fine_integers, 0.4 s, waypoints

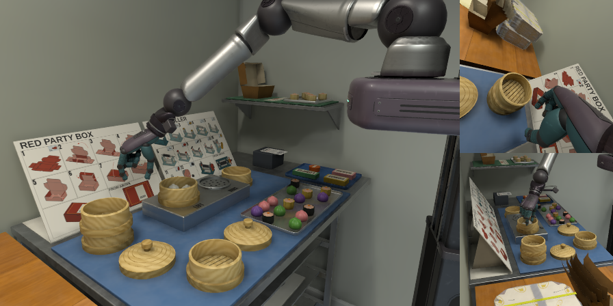R 701 37 174, 10 -7 -99, 81 59 4, 28, tips 15 17 124, 15 77 125, 6 43 74, -10 40 66, -21 39 59. Base. Camera 145 738 471, 35 -90 -26, -93 -36 1
70055,3669,17396,13675,26920,-281,2844,1548,1661,12446,1524,7669,12542,626,4340,7393,-983,3995,6584,-2124,3929,5931,0,0,0

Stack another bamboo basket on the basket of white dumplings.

72892,12900,15153,17652,25933,-90,2826,1555,1656,12448,1527,7673,12540,627,4342,7405,-986,4003,6585,-2099,3921,5935,-4,0,0
